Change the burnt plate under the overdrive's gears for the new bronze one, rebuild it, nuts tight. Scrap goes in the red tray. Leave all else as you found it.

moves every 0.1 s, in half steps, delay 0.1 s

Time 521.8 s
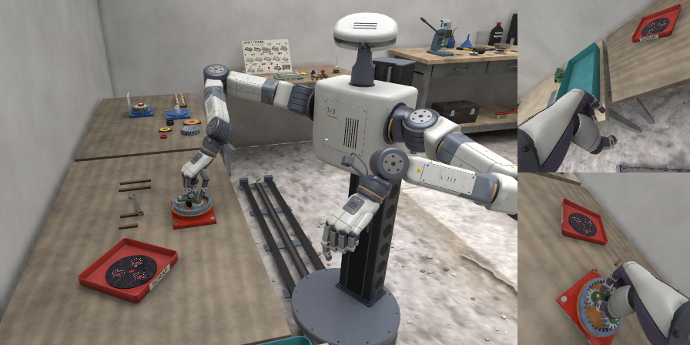C526 R448655527500600501421501439007t515531625i515563626m507544574r490540566l479539559e458583619 L544637427500600500584500554032t515486624i515421626m506457574r491460566l479461560e646606431

R496506499498420500500e517520543
R496508499498436500500
R496506501498462500500
R498502500500484500500
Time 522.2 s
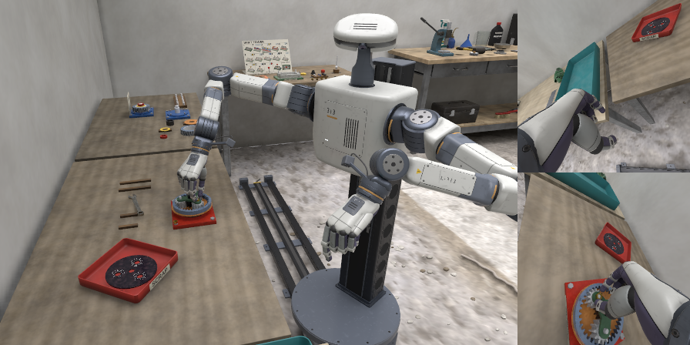C526 R447657526500600500461500408007t515531625i515563626m507544574r490540566l479539559e461586629 L544637427500600500584500554032t515486624i515421626m506457574r491460566l479461560e646607431

hold
hold
hold
Rt500506500i501494500
hold
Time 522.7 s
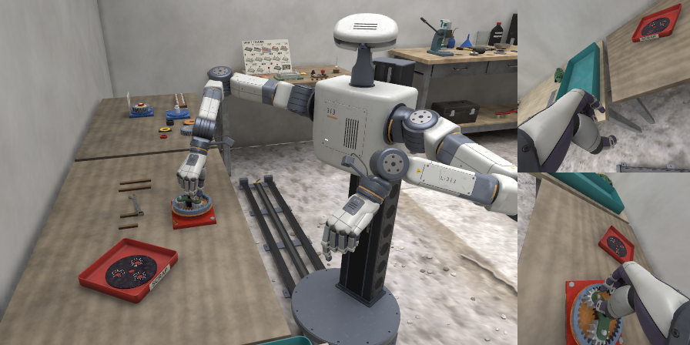C526 R447657526500600500464500407007t515531625i515563626m507544574r490540566l479539559e461586629 L544637427500600500584500554032t515486624i515421626m506457574r491460566l479461560e646607431

Rt500506500i501494500
Rt501505498i501494498r500500499
Rt501507497i501492497m500500497r500500497l500500498
R500502500
